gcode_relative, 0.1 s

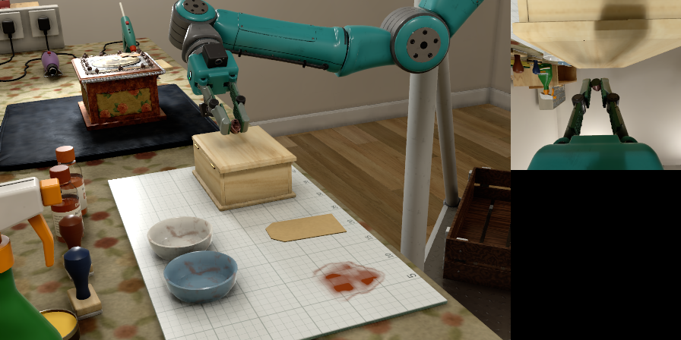R 817 -441 113, 61 62 -49, -72 70 -1, 16. Camera 1610 -18 401, -83 -41 -38, -43 90 -4

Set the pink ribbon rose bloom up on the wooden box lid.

G91 G1 X-4.9 Y-0.6 Z-1.5 A2.5 B-2.2 C-0.3 S12.0
